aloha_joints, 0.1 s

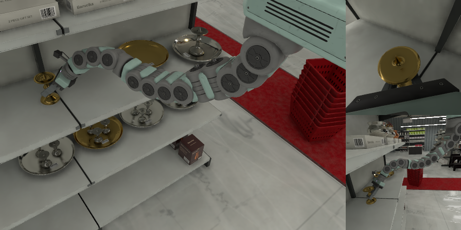R joints -14 17 -4 12 20 -21 146, 821 378 46, 47 56 -69, 76 -65 0, 33. Torso joints 426. Base. Camera -244 626 882, 54 -49 -69, -62 -78 8
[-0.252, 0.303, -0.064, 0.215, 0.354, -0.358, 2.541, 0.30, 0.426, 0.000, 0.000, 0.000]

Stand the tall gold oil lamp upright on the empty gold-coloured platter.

[-0.254, 0.304, -0.063, 0.222, 0.348, -0.368, 2.554, 0.00, 0.426, 0.000, 0.000, 0.000]
